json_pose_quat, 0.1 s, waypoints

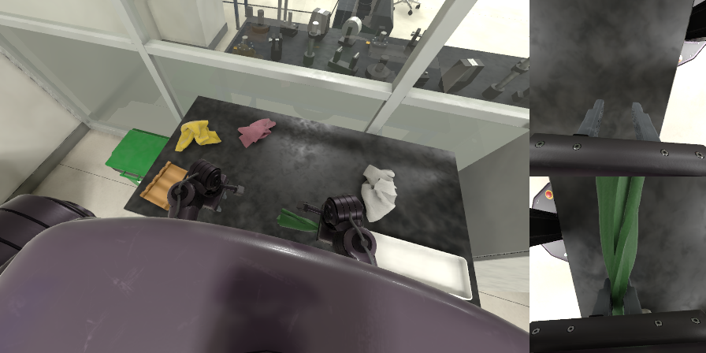R 304 -120 906, 0 0 -100, 100 -3 0, 12. L 317 234 886, 0 0 -100, -100 3 0, 39. Base. Head 15 62. Camera 115 17 1558, 45 12 -88, 26 -97 0
{"right": {"position": [0.304, -0.120, 0.906], "rotation": [0.002, -0.717, -0.697, 0.001], "gripper": 0.012}, "left": {"position": [0.317, 0.234, 0.886], "rotation": [0.001, 0.696, -0.718, 0.000], "gripper": 0.039}, "base": [0.000, 0.000, 0.000], "head": [0.261, 1.082]}

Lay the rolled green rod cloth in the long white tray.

{"right": {"position": [0.305, -0.156, 0.908], "rotation": [-0.005, -0.717, -0.698, -0.001], "gripper": 0.007}, "left": {"rotation": [-0.001, 0.696, -0.718, 0.000]}, "head": [0.261, 1.076]}
